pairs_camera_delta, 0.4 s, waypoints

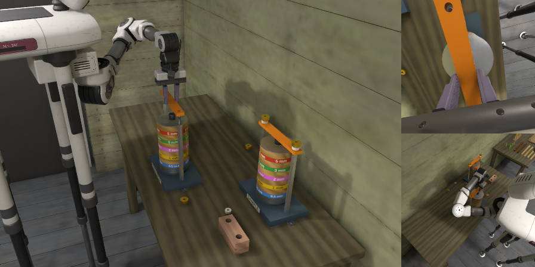R -114 -130 1416, 0 87 49, -94 17 -30, 30. Base. Camera 1673, 0 -87 -49

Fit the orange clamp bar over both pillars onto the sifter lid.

position x=+0 y=+5 z=+3 rotation rx=+0.0 ry=-0.8 rz=-0.5 grip=-30 | base forward=+0 left=+0 turn_left=+0.0
